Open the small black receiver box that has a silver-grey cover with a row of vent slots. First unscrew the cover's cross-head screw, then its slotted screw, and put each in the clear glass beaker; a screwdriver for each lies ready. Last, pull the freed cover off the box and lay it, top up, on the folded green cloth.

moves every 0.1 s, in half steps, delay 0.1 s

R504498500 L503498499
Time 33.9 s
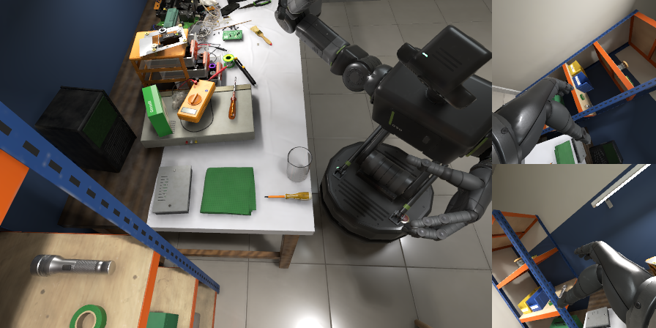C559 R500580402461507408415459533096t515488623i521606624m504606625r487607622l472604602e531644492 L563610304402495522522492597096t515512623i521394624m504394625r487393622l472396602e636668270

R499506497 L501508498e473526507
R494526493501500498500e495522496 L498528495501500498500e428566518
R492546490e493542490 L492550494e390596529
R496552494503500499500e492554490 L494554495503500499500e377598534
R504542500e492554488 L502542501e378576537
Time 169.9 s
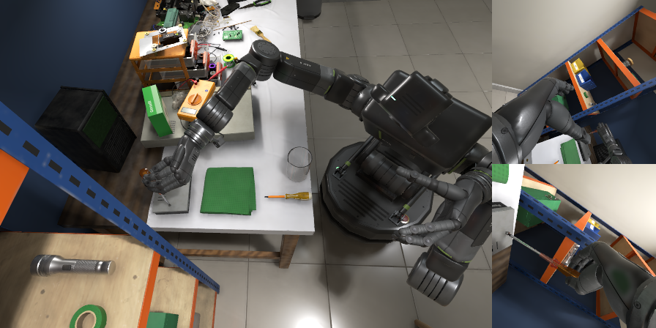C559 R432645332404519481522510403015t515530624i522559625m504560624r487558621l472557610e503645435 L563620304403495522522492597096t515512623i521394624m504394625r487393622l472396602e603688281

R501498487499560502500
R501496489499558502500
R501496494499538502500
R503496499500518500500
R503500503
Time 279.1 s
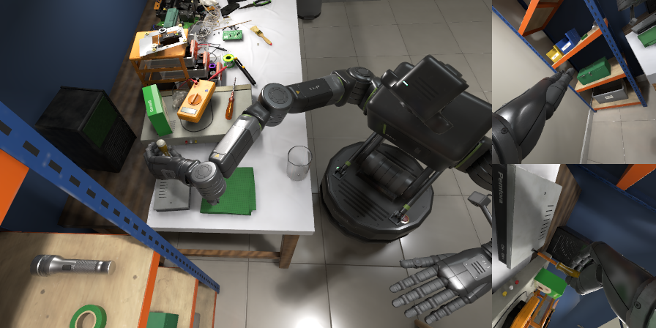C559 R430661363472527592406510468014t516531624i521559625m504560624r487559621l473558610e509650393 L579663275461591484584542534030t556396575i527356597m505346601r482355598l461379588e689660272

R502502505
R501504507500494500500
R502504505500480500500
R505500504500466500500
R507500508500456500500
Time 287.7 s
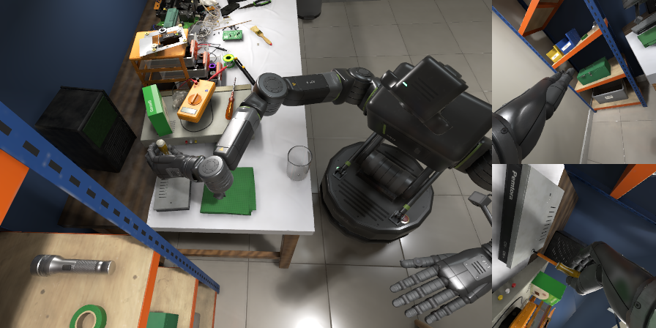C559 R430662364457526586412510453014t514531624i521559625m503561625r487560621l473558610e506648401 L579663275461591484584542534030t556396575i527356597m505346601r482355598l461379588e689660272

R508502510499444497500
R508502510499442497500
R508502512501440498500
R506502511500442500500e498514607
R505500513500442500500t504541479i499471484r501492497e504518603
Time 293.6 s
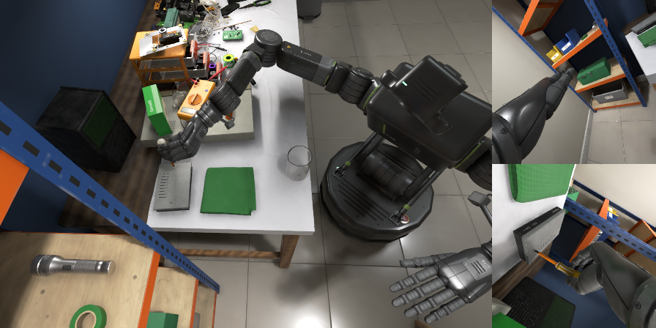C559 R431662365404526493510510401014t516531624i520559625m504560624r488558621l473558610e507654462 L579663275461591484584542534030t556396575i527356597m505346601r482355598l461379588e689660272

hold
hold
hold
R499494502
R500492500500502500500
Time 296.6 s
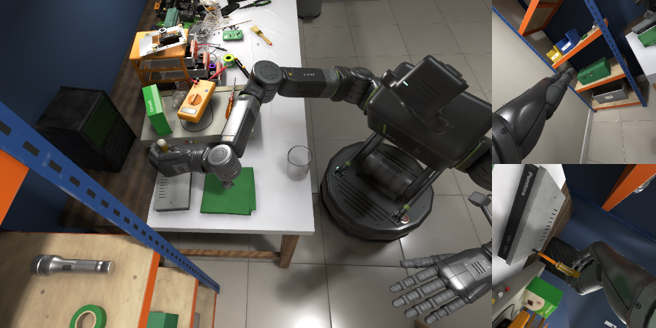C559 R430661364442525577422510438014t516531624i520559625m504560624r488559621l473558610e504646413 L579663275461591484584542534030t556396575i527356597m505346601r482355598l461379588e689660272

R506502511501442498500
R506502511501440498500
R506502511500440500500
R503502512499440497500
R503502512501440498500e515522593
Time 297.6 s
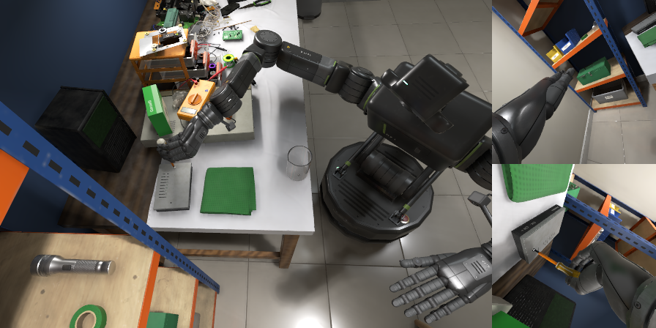C559 R431661365404526495508510401014t516531624i520559625m504560624r488558621l473558610e507654460 L579663275461591484584542534030t556396575i527356597m505346601r482355598l461379588e689660272

hold
hold
hold
R501498503
R501494503501502498500
R500494500501510498500t502542478m500491497
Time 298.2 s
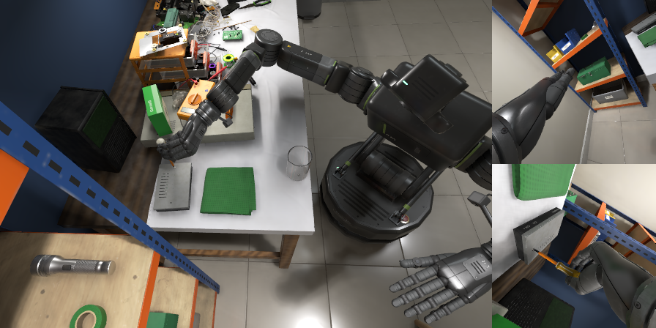C559 R431661365404526491512510401014t516531624i520559625m504560624r488558621l473558610e507654462 L579663275461591484584542534030t556396575i527356597m505346601r482355598l461379588e689660272

R502494496500520500500
R501496492500536500500
R502496490500550500500e482476437
R501496489499558502500e479472416
R498496490501562503500e483468407
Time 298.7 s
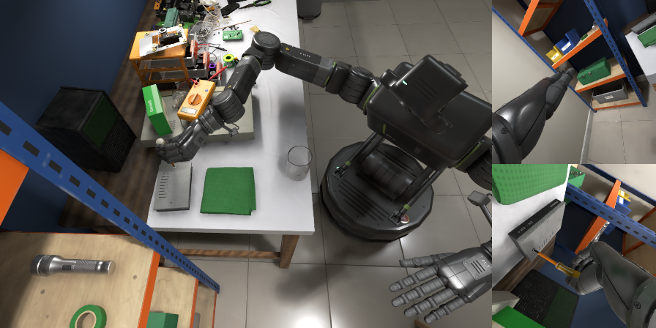C559 R430661365405527517486510402014t516531624i520559625m503560625r488558621l473558610e505652455 L579663275461591484584542534030t556396575i527356597m505346601r482355598l461379588e689660272

R498496490499562502500
R498496490500562500500
R497498492500562500500
R495498491502562501500
R495496491502560501500
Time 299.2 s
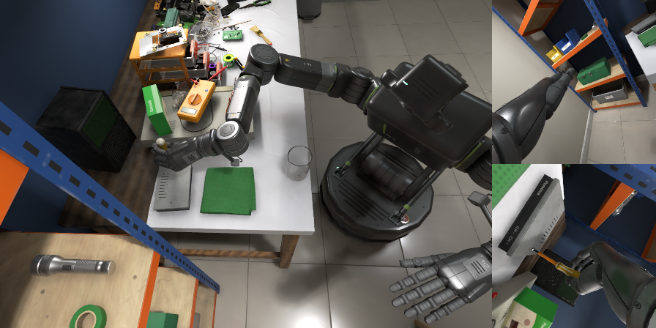C559 R430661364426527562438510422014t516531624i520559625m503560625r488558621l473558610e502646431 L579663275461591484584542534030t556396575i527356597m505346601r482355598l461379588e689660272

R494498493500560500500e520498369
R494498495500558500500
R495498498500554500500
R496498498500542500500
R497498501500528500500
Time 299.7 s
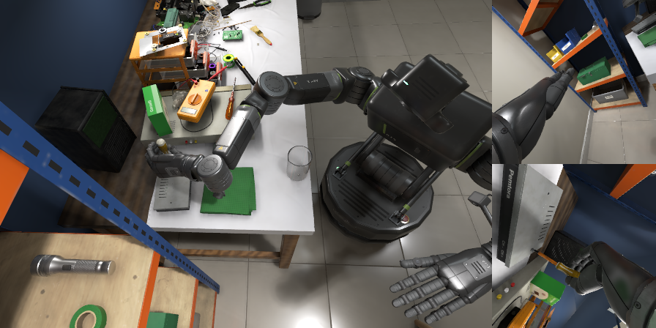C559 R430661364464527589409510460014t516531624i520559625m503560625r488558621l473558610e507646401 L579663275461591484584542534030t556396575i527356597m505346601r482355598l461379588e689659272

R499500502500514500500
R500504504
R502504505500490500500
R505502504502474501500
R506500507500462500500
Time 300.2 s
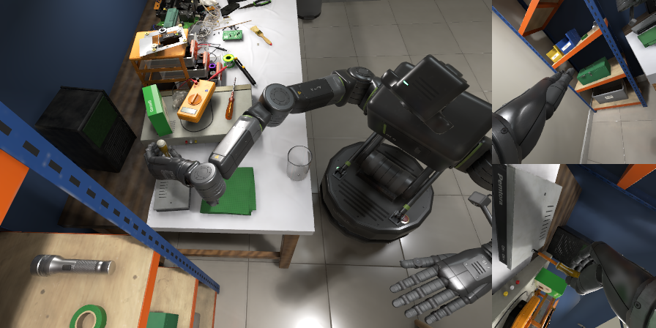C559 R430661363468526591407510465014t515531624i520559625m503560625r488559621l473558610e510649392 L579663275461591484584542534030t556396575i527356597m505346601r482355598l461379588e689659272

R507500508500454500500
R508500510498448499500e474484611
R508500510500444500500
R508500510500442500500
R508498510500442500500
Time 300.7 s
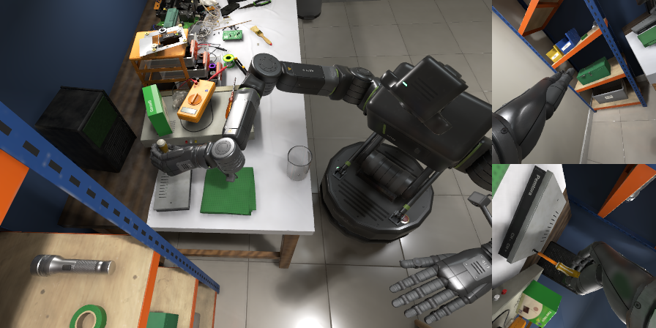C559 R430662364434526570429510430014t515531624i520559625m503560625r488559621l473558610e503645419 L579663275461591484584542534030t556396575i527356597m505346601r482355598l461379588e689660272

R508498512499442497500
R506498511499442497500
R503498512500444500500t502542478m501491495e510520595
R503498512500442500500
R501498512500442500500
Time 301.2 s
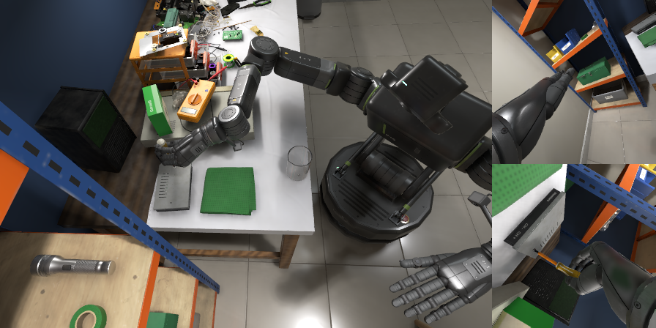C559 R431662365409526531471510405014t515531624i520559625m503560624r488559621l473558610e503649445 L579663275461591484584542534030t556396575i527356597m505346601r482355598l461379588e689660272

R501500512501442498500
R499500511500444500500
R498498510500460500500
hold
R499498502500494500500
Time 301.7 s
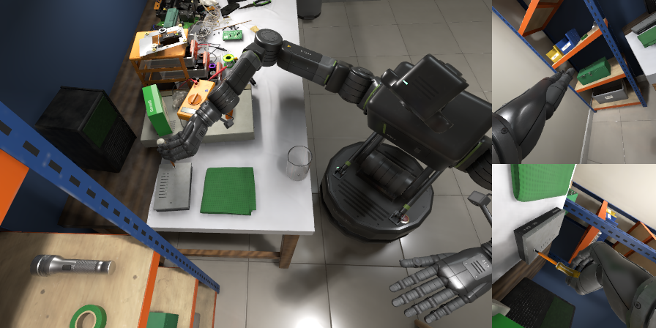C559 R431662365404526491512510401014t515531624i520559625m503560624r488559621l473558610e507654462 L579663276461591484584542534030t556396575i527356597m505346601r482355598l461379588e689660272

hold
hold
R500494500
R500492500500502500500
R501492498500510500500
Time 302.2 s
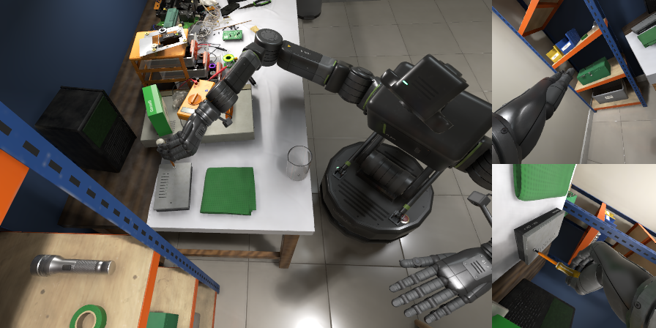C559 R430662365404526490513510401014t515531624i520559625m503560624r488559621l473558610e508654463 L579663275461591484584542534030t556396575i527356597m505346601r482355598l461379588e689660272

R503494497500522500500
R503496493500538500500
R501496492500552500500e482476437
R501496489500558500500e482468419
R500496491499560502500e483468407
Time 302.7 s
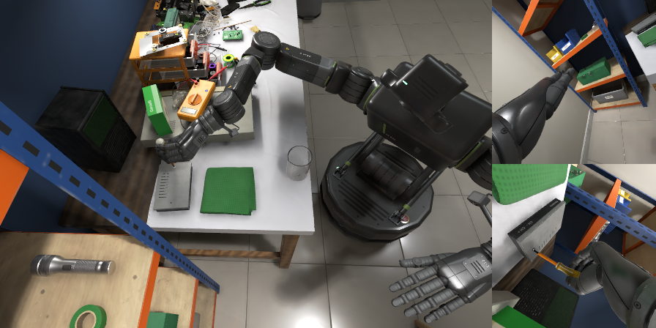C559 R430661365405527517485510402014t515531624i520559625m503560624r488559621l473558610e505652455 L579663275461591484584542534030t556396575i527356597m505346601r482355598l461379588e689660272

R498494490499562502500
R498496490502562501500
R498496490502560501500
R497498492500560500500
R494498493500562500500
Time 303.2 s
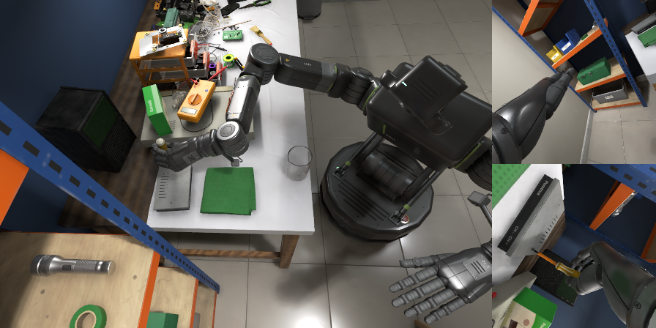C559 R430661364426526562439510422014t515531624i520559625m503560624r488559621l473558610e502645431 L579663275461591484584542534030t556396575i527356597m505346601r482355598l461379588e689660272

R494498495500560500500e519498370
R494498495502556501500
R495496498500554500500
R496500498500542500500
R498500499500528500500
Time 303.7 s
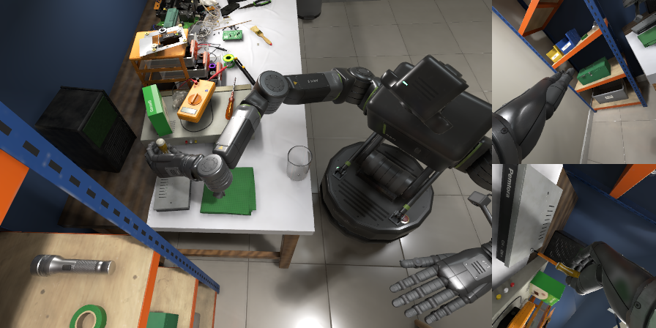C559 R430661364464527589409510460014t515531624i520559625m503560624r488559621l473558610e507646401 L579663275461591484584542534030t556396575i527356597m505346601r482355598l461379588e689660272

R499500502500514500500
R500502504
R502504505500492500500
R505502504502474501500
R507498508500462500500
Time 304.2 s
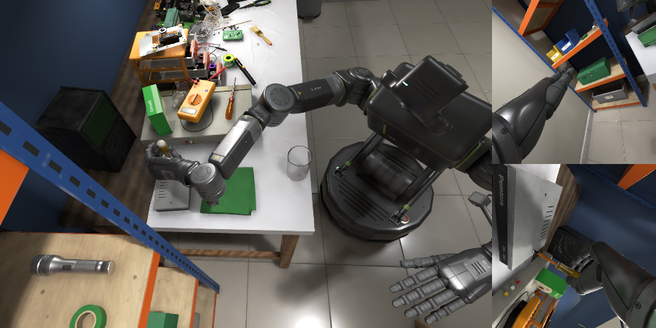C559 R430662363469526591407510465014t515531624i520559625m503560624r488559621l473558610e510649392 L579663275461591484584542534030t556396575i527356597m505346601r482355598l461379588e689660272

R508498510500454500500
R508498510498448499500e474484609
R509498509500444500500
R509498509500442500500
R507500510500442500500
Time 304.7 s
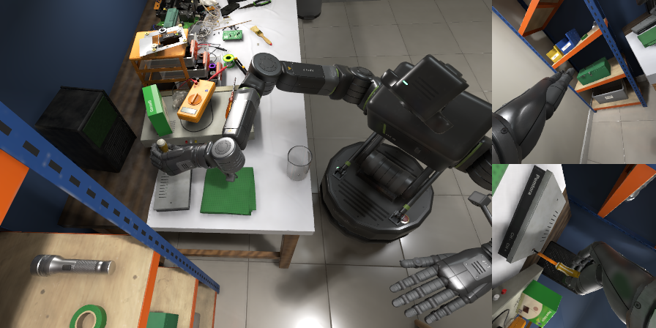C559 R430662364434526571429510430014t515531624i520559625m503560624r488559621l473558610e503644419 L579663275461591484584542534030t556396575i527356597m505346601r482355598l461379588e689660272

R506498511499442497500
R506498511499442497500
R505498513500442500500e510520595
R503498512500442500500
R501498512500442500500
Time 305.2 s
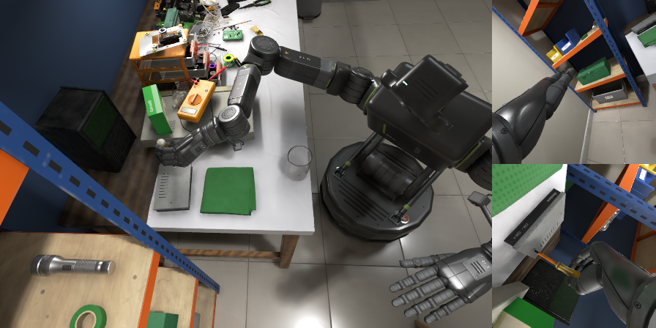C559 R431662365408526531471510405014t515531624i520559625m503560624r488559621l473558610e503648445 L579663275461591484584542534030t556396575i527356597m505346601r482355598l461379588e689660272

R501498512501442498500
R499498513500444500500
R498498510498460499500
hold
R499498502500496500500
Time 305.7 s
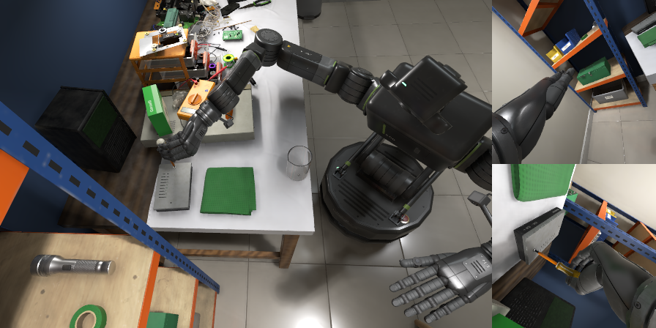C559 R431662365404526491512510401014t515531624i520559625m503560624r488559621l473558610e507654462 L579663276461591484584542534030t556396575i527356597m505346601r482355598l461379588e689660272

hold
hold
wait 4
R499496502
R499494502
R500492500500508500500
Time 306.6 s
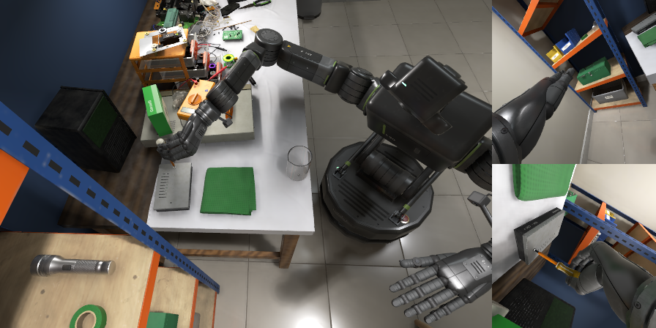C559 R430662365404526491512510401014t515531624i520559625m503560624r488559621l473558610e508654462 L579663275461591484584542534030t556396575i527356597m505346601r482355598l461379588e689660272

R503494497502520501500
R503496493502538501500e487480457
R502496490500552500500
R501496489500560500500
R501496489499562502500
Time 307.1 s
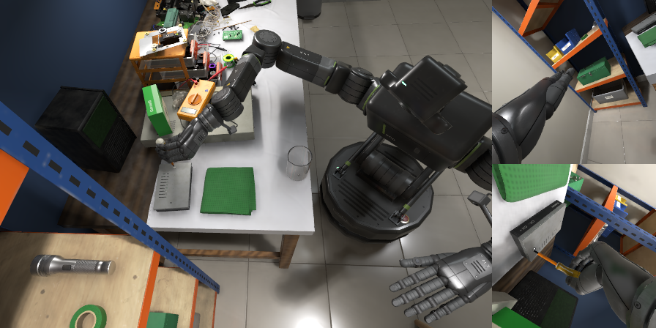C559 R430661365404527512490511401014t515531624i520559625m503560624r488559621l473558610e505651456 L579663275461591484584542534030t556396575i527356597m505346601r482355598l461379588e689660272

R500496491499562502500
R498496490499562502500e493470389
R497498492500560500500
R497496492500560500500
R494500493500562500500
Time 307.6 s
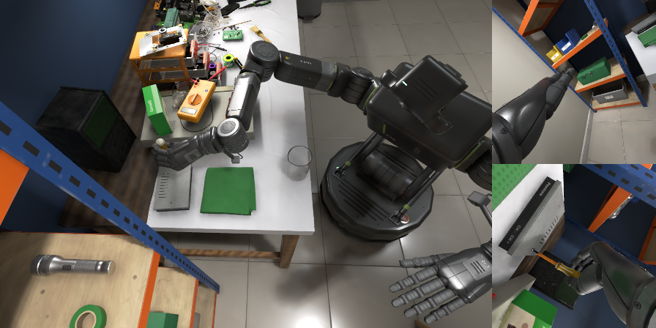C559 R430661364423526558443510419014t515531624i520559625m503560624r488559621l473558610e503644432 L579663275461591484584542534030t556396575i527356597m505346601r482355598l461379588e689660272

R493498492502560501500
R494498495502556501500
R495496496500552500500
R496498498500542500500
R498498499500528500500
